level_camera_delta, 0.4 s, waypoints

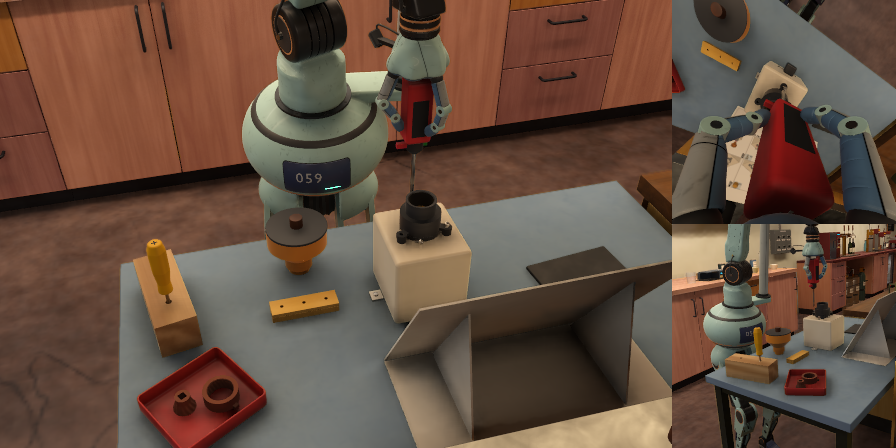R 110 561 995, 0 100 1, 98 0 22, 40, tips 0 -25 145, 25 15 146, -26 15 146. Base. Camera 886, -2 61 79, 100 3 0

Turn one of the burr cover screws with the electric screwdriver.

R504513501500500499485t500523488i461483475m539482475 B500500500
